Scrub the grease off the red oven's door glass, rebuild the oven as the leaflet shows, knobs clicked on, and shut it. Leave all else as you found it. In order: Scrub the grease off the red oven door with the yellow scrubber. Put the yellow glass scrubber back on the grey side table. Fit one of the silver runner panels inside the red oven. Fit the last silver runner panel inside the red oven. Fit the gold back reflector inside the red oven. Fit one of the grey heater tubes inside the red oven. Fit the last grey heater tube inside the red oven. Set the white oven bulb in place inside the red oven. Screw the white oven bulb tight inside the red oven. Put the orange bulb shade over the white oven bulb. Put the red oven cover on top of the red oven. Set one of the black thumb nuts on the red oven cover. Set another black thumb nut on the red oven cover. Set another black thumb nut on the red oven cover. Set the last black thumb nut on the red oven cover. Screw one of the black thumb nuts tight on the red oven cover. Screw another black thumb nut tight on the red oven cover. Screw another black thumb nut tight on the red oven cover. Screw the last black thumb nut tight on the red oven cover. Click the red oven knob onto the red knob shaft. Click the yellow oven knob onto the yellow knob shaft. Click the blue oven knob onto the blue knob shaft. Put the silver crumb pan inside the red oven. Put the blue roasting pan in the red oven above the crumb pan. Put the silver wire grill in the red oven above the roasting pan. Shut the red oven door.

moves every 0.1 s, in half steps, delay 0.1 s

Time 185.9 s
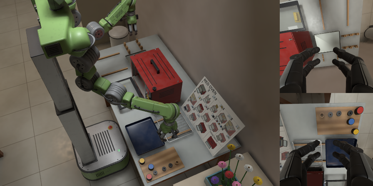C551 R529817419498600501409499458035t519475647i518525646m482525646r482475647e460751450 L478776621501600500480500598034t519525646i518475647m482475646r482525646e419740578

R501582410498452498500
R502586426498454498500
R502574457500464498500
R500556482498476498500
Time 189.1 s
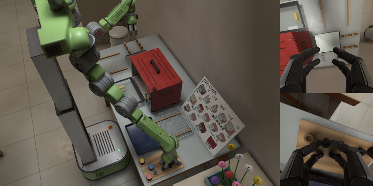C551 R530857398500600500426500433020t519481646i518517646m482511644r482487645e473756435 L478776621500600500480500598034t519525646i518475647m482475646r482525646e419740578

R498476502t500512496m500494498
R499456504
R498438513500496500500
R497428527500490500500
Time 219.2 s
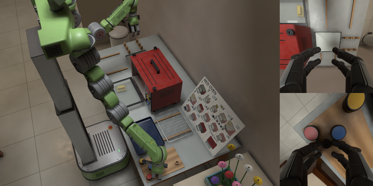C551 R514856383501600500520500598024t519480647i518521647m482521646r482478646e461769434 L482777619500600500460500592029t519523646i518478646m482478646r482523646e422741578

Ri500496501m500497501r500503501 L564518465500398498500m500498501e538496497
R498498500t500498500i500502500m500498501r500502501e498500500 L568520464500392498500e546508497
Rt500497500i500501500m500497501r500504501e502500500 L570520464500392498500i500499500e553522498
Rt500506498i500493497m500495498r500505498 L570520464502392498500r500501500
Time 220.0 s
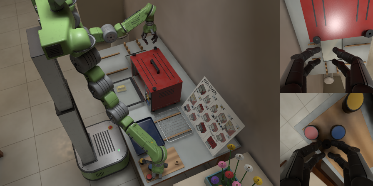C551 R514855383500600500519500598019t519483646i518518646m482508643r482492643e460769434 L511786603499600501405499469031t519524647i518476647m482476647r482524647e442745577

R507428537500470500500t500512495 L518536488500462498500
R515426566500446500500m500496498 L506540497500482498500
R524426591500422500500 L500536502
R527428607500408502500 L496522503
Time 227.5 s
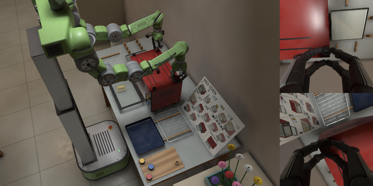C551 R554796517500600499400500507019t518483647i518518647m482507643r482493643e483748489 L524796598501600500481500598018t518517646i518483646m482494641r482505641e449743575

R515500491502618500500t500510497i500487496 L494496479500618500500
R512500487500618500500r500501500 L492496481500618500500
R509498486500618500500t500510496i500485495m500498499r500502499 L489496484500618500500
R507500484500618498500t500510496i500486495 L485496487500618500500
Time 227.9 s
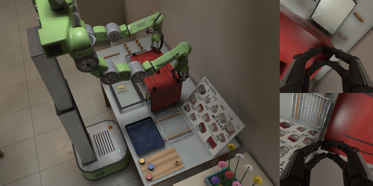C551 R557796516499600499441500581019t518483647i518519647m482507643r482493643e486748488 L523796594501600500564500577018t518518646i518483646m482494641r482505641e448741573

R503500483502616498500t500509497i500487496m500499500r500501500 L484496489500616500500
R500498482502618498500 L482496491500616502500
R498500480500618500500 L481496496500616502500
R494500481500616500500 L480496500500618500500
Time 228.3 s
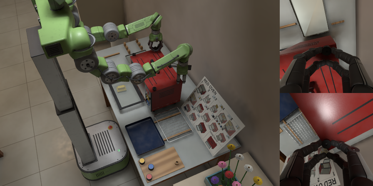C551 R557796512500600500523500597019t518483647i518518647m482507643r482492643e486750487 L520796593500600500600500503018t518518646i518483646m482494641r482505641e445739572

R490498482500618500500 L480496502500618500500
R487500484500618498500i500490496m500501500r500499500 L483496505500616500500
R485500487500618498500t500509497i500490497m500502501 L485496509500616500500
R484498489500618500500t500508497i500491498r500498501 L486496513500618500500e499488506
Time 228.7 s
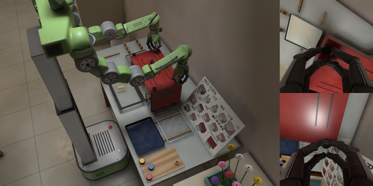C551 R555796510500600500589500546019t518482647i518518646m482507643r482492643e485754485 L516796594500600499567500426018t518517646i518483646m482494641r482505641e442737572

R482500493500618500500t500509497e500512498 L491496514500618500500e502496508
R481500498500618500500i500490497 L495496515502618500500
R482498500500610498500e494508501 L496496513502610500500e507496507
R487500498500570500500e494506503 L498496509500568500500i499520491m500508497r500493497e507502507
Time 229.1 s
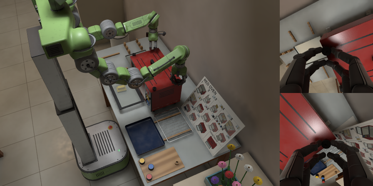C551 R552796510500600501593500463019t518482647i518518647m482509644r482491644e482757485 L515796598500600500487500401018t518517646i518483646m482494641r482505641e442735573

Rt500508497i499492497m500501500r500499500e500500502 L496496503500526500500
R497500494498504500500i499492497
hold
Rt500510496i499490497m500498499r500502499 Lt500486494i499519492m500506497r500494497
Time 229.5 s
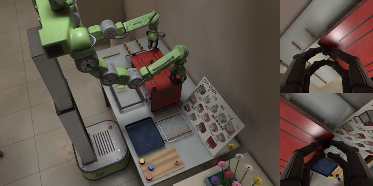C551 R551796510500600501583500444020t519482647i518517646m482509644r482490644e481758485 L516796598499600500467500406018t518517646i518482646m482494642r482506642e442735574

R495496497500500500500t500513495i499487495m500495498r500505498
hold
R497498496
Rt500512496i499486495
R496496499
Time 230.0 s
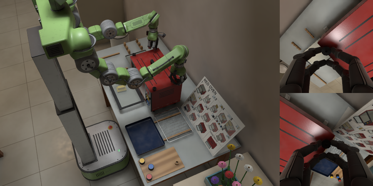C551 R551796510500600501582501443019t519482647i518517646m482506643r482493643e481758485 L515796598499600500467500406019t519517646i518482646m482494642r482506642e442735574

hold
hold
hold
Rt500511496i499487495 Lt500488495i500518493m500505498r500495498
R497498494500496500500t500505498i500494498m500499499r500501499 L496496499500496500500t500494498i500509497m500502499r500498499
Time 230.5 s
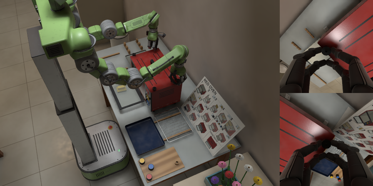C551 R551796510500600500583501444019t519483647i518518647m482506643r482493643e481758485 L516796598499600500467500406019t519517646i518482646m482494642r482506642e442735574

R498500492500484500500t500499500i500500501m500501500r500499500 L495496497500484500500t500501500i500500501m500499500r500501500
R504500491500448498500i500501500 L496496491500448500500i500499500m500498500r500502500
R511500492500408498500t500499500i500502500m500502500r500498500 L497498484500408500500t500501500i500499500m500498500r500502500
R515498495500388500500t500498499i500502499m500503500r500497500 L499498482500388500500t500501499i500498499m500497500r500503500
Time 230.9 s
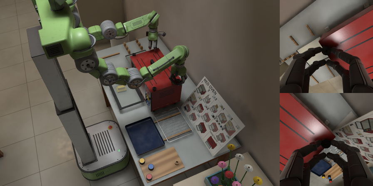C551 R552796509500600500594500467022t519481647i518519647m482507643r482492643e482758485 L515796597499600500492500400023t519519647i518480647m482492642r482508642e442736574

R516496499500386500500t500497499i500503499m500504500r500496500 L501500484502386500500t500503499i500498499m500496500r500503500
R515496503500388500500t500495499i500505499m500511502r500490502 L505500485500386500500t500505500i500496499m500490502r500510502
R511498506500386500500t500497500i500503500m500512503r500489503 L509500486500384500500t500503500i500497500m500489503r500511503
R510498510500384500500m500510503r500490503 L512498489500386500500m500490504r500511504
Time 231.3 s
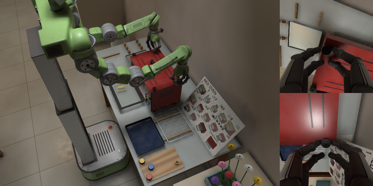C551 R555796509499600500588501548031t519476646i518523646m482515644r482485644e485754485 L516796594499600499570500428030t519523646i518477646m482485643r482514643e442741572

R507498513500386500500m500506502r500494502 L513498491500386500500m500494503
R505496513500386500500m500504501 L511498496500386500500m500496501r500504501
R501498516500386498500r500498501 L512498500500386500500
R497498517502384498500 L513498504500386500500m500498500r500502500
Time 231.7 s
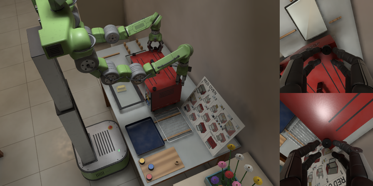C551 R558796512499600500522501598032t519476646i518524646m482523646r482477646e486750486 L520796593500600499600500503031t519523646i518476646m482477646r482523646e445744572

R493498516500386500500r500499500 L514498508502386500500
R491496514500386500500 L510498510502384500500
R488498513500386500500 L508498511500386500500
R486498511500386500500 L505498513500386500500
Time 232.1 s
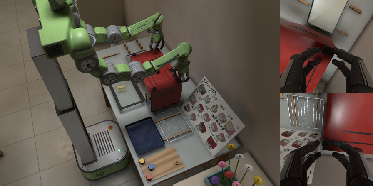C551 R557796515500600500442500581032t519476646i518524646m482524646r482476647e486748488 L523796594500600500564500577031t519523646i518476646m482476646r482524646e449746573

R483498509500386500500 L503498516500386500500
R479498506500384500500 L499498516500384498500
R480498502500386500500 L495498515500386500500
R481498498500386500500 L491498514500386500500
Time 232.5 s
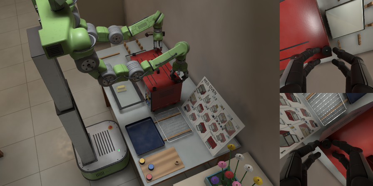C551 R554796517500600500401500510032t519476646i518524646m482524646r482476646e483747488 L524796598501600500485500599031t519523646i518476646m482476646r482524646e450747575

R480498494500386500500 L489498514502386500500
R482498491500386500500 L486498511502386500500
R484498489500386500500 L483496509500386500500
R487498484500386500500 L481498506500386500500
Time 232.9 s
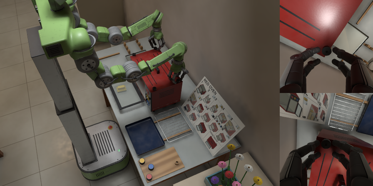C551 R550796516500600500426500433032t519476646i518524646m482524646r482476646e480746487 L522796600500600501416500555031t519523646i518476646m482476646r482524646e450750576

R491500483500386500500 L482498501500386500500
R495498483500386500500 L481498498500386500500
R497498482500386500500 L481498496500386500500
R500498482500386500500 L482500493500386500500
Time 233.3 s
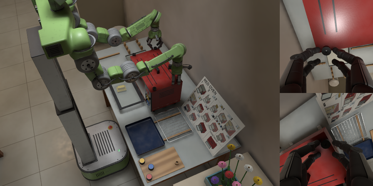C551 R549796513500600500501500400032t519476646i518524646m482524646r482476646e477744485 L518796601500600501404500474031t519523646i518476646m482476646r482524646e448753576

R503500483500392500500 L484500491500394500500
R502498489500432500500 L488498492500432500500
R499498496500474500500 L495498497500474500500
hold
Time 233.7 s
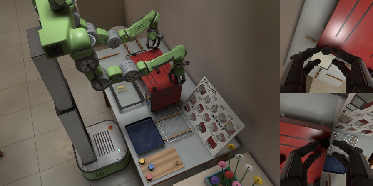C551 R550796510500600500558500419032t519476646i518524646m482524646r482476646e477741484 L516796600500600501437500423031t519523646i518476646m482476646r482524646e446756576

hold
R496498501500504500500t499502500i500498500m500498500r500503500 L496498499500504500500t500499500i500502500m500502500r500498500
R496498501500506500500t499504500i500496500m500496500r500505500 L496498499500506500500t500496500i500505500m500504500r500496500
R496498501500508500500t500504500i500496500 L498498498500508500500
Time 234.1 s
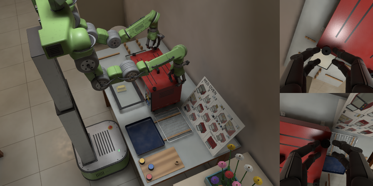C551 R550796511500600500558500418030t518477646i518523646m482523646r482478646e477741484 L516796600500600501436500423030t519523646i518477646m482477646r482523646e446756576

R496498501500514500500t500504500i500496500m500496500r500505500 L500498500500514500500t500496500i500505500m500504500r500496500
R495498505500550498500t500499500i500496500m500496500r500504500 L503498504500550500500t500497501i500499500m500504501r500496501
R494498511500590498500i500496500m500496500 L507498507500590500500t500499501i500499500m500504501r500496501
R495498515500610500500t500504499i500497499m500497499r500504499 L512498508500608500500t500499499i500505498m500502499r500498499
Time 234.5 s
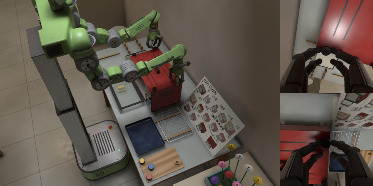C551 R549796512501600500534500406024t518479647i518518646m482518646r482483647e477742484 L517796600499600501418500443023t519519647i518479647m482481647r482519647e447755576

R497498517500614500500t500511497i500489496m500489496r500512495 L513496506500610498500t500491496i500516495m500512495r500488495
R501500516500614500500t500517494i500481491m500482492r500519491 L515496501500612498500t500485494i500524491m500520491r500480491
R505498513500614500500t500516494i500479490m500482492r500518491 L514496497500612500500t500483493i500525490m500520491r500480491
R506498511500614500500t500516494i500477490r500512495 L513496493500612500500m500512495r500488495
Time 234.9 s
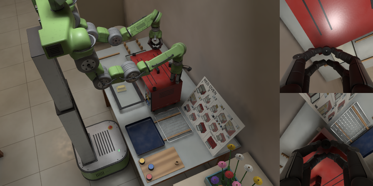C551 R549796515500600500453500412019t518481646i518517646m482507642r482495642e478745486 L521796601500600500402500521019t519517646i518482646m482494642r482506642e449752577

R510498510500614500500 L510496490500612500500
R513498506500614498500 L508496486500612498500
R513498504500614498500 L507496484500612498500
R515498501500614500500e513504506 L503496483500612500500t499484494i500522491r500491495e503478495
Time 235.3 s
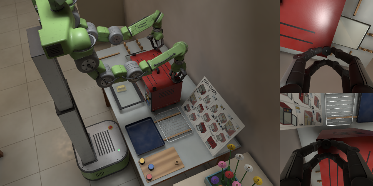C551 R552796517500600499403500476019t518482646i518517646m482507642r482496642e481747488 L523796599501600500450500586019t519517646i518483646m482494642r482506642e450749576

R516496497502614500500e521494504 L500496482500612500500e504484497
R515496493500614500500 L499496482500614500500t500485494m500509496r500491496
R512498489500614500500 L494496481500612500500t500486495i500520492m500507497r500493497
R511498486500614498500 L491496483500612500500i500519493m500506497r500494497
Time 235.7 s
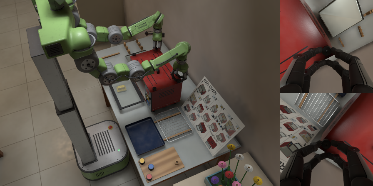C551 R555796517499600499417500556019t518482646i518517646m482507642r482496642e485747489 L524796596500600500530500595019t519517646i518483646m482494642r482506642e450747575

R509498484500614498500 L489498484500612500500t500487495i500518493r500494497
R505498483500614500500 L485498487500612500500t500488495i500517493m500505498r500495498
R502498479500614500500 L484498489500612500500t500489496i500516494m500503499r500497499
R500498480500614500500 L482498493500612500500i500515495m500502499
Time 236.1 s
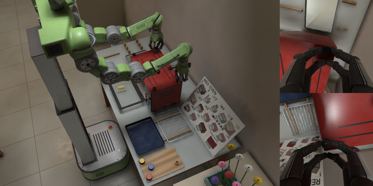C551 R557796514499600500487500599019t518482646i518517646m482507642r482496642e486749488 L521796593500600500590500543019t519518647i518483646m482494643r482506643e448746573

R496496480500614500500 L481496496500612500500t500490496i500514495r500498499
R492496481500614498500 L481498498500614500500m500502499
R488498482500614498500 L482498501500614500500i500513495m500501499r500499499
R485498485500614500500 L483496505500612500500
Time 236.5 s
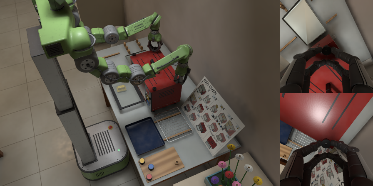C551 R556796511500600500565500576019t518482646i518517646m482507642r482496642e486752486 L518796593500600500593500462019t519517646i518482647m482493643r482507643e444745572

R483498487500614500500i500478491m500490496r500510495 L485496507500610500500i500514495m500502499r500498499
R482498491500616500500 L488498511500612500500t499489496i500516494m500504499r500496499
R480496494500614500500 L488498513500614500500t499488495i500518493m500505498r500495498
R481498498500614500500e498508500 L492496514500614500500m500505498e501462506
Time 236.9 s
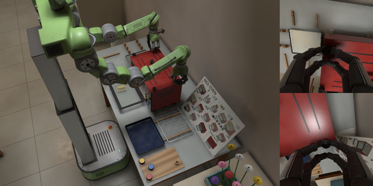C551 R553796509500600500600500502019t518482646i518517646m482507643r482496642e483755485 L516796596500600500535500406019t519517646i518482647m482493643r482506643e442742573

R482498501500606500500t500514494i500480491m500491496r500509496e496512503 L496496513500604500500t500489496i500517493r500496498e503462507
R488496500500568500500r500508496 L495496507500566500500m500504498
Li500516494m500503499r500497499
R495498497500504500500t500513495i500483493m500494497r500506497
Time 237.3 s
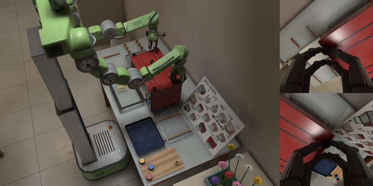C551 R551796510500600500583500444019t518481646i518516646m482507643r482495642e482758485 L515796598499600500476500403019t519517646i518482647m482494643r482506643e442736574

Rt500516494i500481492m500491496r500509496 Lt499491497r500498499
Ri500480491m500490495r500510495 Li500515494m500502499
Rt500513496i500484494m500492497r500507497 Lt500493497i500511496m500501499r500499499
R497496496500496500500t500504499i500495498m500497499r500502499 L495498497500496500500t500498499i500504499m500501500r500499500
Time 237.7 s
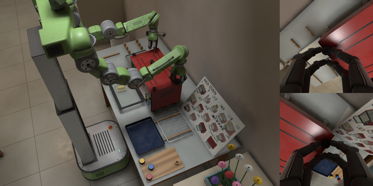C551 R551796510500600500583500444019t518481647i518516646m482507643r482496642e481758485 L515796598499600500475500403019t518517647i518482647m482493643r482507643e442736574

R497496496500486500500t500499500i500501500m500501500r500499500 L495498497500486500500t501500500i500499500m500499500r500501500
R503498493500448500500t500499500i500501500m500501500r500499500 L496498491502448500500t500501500i500499500m500499500r500501500
R509498492500410500500t500498500i500501500m500502500r500498500 L497498484502408500500t500502500i500499500m500498500r500502500
R513496495500392500500t500498500i500502500m500502500r500498500 L501498484500390500500t500503500i500498500m500497500r500503500
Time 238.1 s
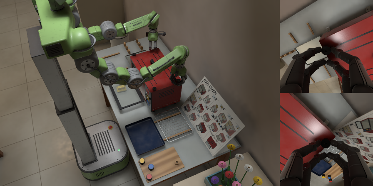C551 R552796509500600500594500467023t518479647i518518646m482509643r482494643e482758485 L515796597499600500501500400023t519518647i518479647m482492643r482508643e442737573

R515498501500388500500t500495500i500505500m500508501r500492501 L503498485500388500500t500506500i500495500m500491501r500508501
R513498506500386500500t500497500i500505500m500511502r500487503 L508498486500388500500t500504500i500495499m500488502r500512502
R512498508500386500500t500499500i500504500m500511503r500487503 L510500488500388500500i500498500m500489503r500511503
R510496510502388500500m500508502r500490502 L511498492500388500500m500492503r500508503
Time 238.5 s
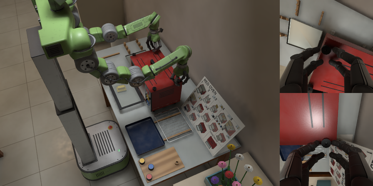C551 R555796509499600500588501547032t518475647i518523646m482517645r482484645e484754485 L517796594499600499574500433033t519524647i518475647m482483644r482517644e443741572

R508496511502388500500r500494501 L511498494500386500500i500501500r500505502
R505498513500388498500m500503501r500497501 L514498497502386500500
R501498514500386498500 L514498499502386500500m500499500
R497498517500386500500 L513498504500388498500m500499500
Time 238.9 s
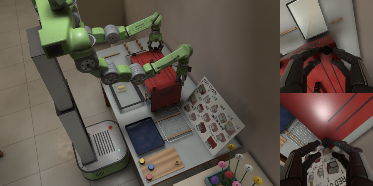C551 R558796512500600500525500597033t518476647i518524646m482523646r482477646e486751486 L520796593499600500600501510032t519524647i518475647m482477647r482523647e446744572

R495498517500388500500 L512498508500388498500
R491498514500388500500 L508498511500388500500
R486498513500388500500 L507498513500388500500
R486496511500388500500 L505498513500388500500
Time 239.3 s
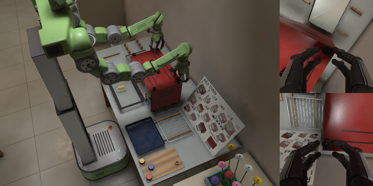C551 R557796515499600500445500584033t518476647i518524646m482524647r482476647e486749488 L523796594500600500560500580032t519524647i518475647m482476647r482523647e449746573

R483498509500388500500 L503498516500386500500
R483498505500388500500 L497498515500386500500
R480498502500388500500 L493498516500388500500
R479498498500386500500 L491498514500388500500
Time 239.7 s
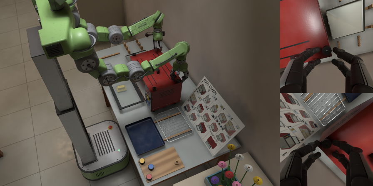C551 R554796517500600499401500516033t518476647i518524646m482524647r482476647e484748489 L524796598500600500481500598032t519524647i518475647m482476647r482523647e450747575

R481498496500388500500 L488498513500388500500
R482498493500388500500 L486498511500388500500
R484498489500386500500e486484492 L485498509500386500500e501508504
R487498486500386500500e493488495 L483498505500386500500e494508503
